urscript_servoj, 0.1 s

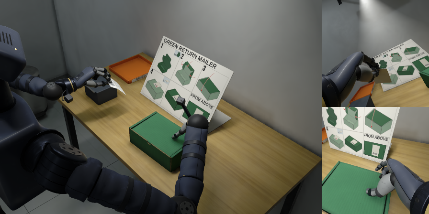R joints 48 49 -45 96 72 -61 48, 591 -190 83, -13 58 -80, 98 -2 -17, 44, tips 18 6 124, 15 88 126, 7 43 75, -10 40 66, -22 39 60. L joints 49 67 -74 137 -33 -53 105, 522 163 195, 77 -31 -55, -57 3 -82, 0, tips 14 -44 123, 24 -53 124, 6 -59 124, -10 -43 56, -22 -42 50. Torso joints 636. Base. Camera -173 -785 963, 58 54 -61, 68 -73 1
servoj([0.8327, 0.8568, -0.7876, 1.6713, 1.2487, -1.0599, 0.8418]) # right
rq_move(137) # right
set_thumb([0.018, 0.006, 0.124]) # right
set_index([0.015, 0.088, 0.126]) # right
set_middle([0.007, 0.043, 0.075]) # right
set_ring([-0.010, 0.040, 0.066]) # right
set_little([-0.022, 0.039, 0.060]) # right
servoj([0.8563, 1.1672, -1.2861, 2.3842, -0.5725, -0.9293, 1.8409]) # left
rq_move(255) # left
set_thumb([0.014, -0.044, 0.123]) # left
set_index([0.024, -0.053, 0.124]) # left
set_middle([0.006, -0.059, 0.124]) # left
set_ring([-0.010, -0.043, 0.056]) # left
set_little([-0.022, -0.042, 0.050]) # left
set_torso([0.636])
set_base([0.000, 0.000, 0.0000])

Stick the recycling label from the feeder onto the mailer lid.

servoj([0.8236, 0.8560, -0.7903, 1.6721, 1.2405, -1.0481, 0.8409]) # right
rq_move(142) # right
set_thumb([0.015, 0.008, 0.125]) # right
set_index([0.015, 0.088, 0.125]) # right
set_ring([-0.010, 0.040, 0.065]) # right
servoj([0.8629, 0.9086, -1.3295, 2.3563, -0.5944, -1.1279, 1.6834]) # left
set_thumb([0.015, -0.049, 0.121]) # left
set_index([0.023, -0.049, 0.122]) # left
set_middle([0.006, -0.056, 0.123]) # left
set_ring([-0.010, -0.042, 0.056]) # left
set_little([-0.021, -0.041, 0.051]) # left
set_base([0.000, 0.000, -0.0002])
